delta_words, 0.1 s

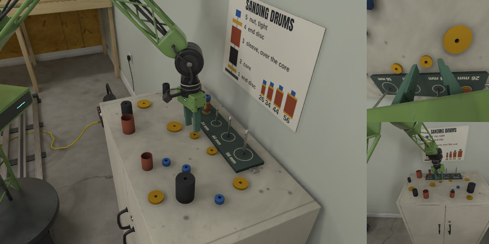R 37 624 822, 7 99 -12, -49 14 86, 45. Base. Camera 656, 1 59 81, 100 -1 0

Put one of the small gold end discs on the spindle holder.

R right 3 near 3 tipaway 6 tipleft 3
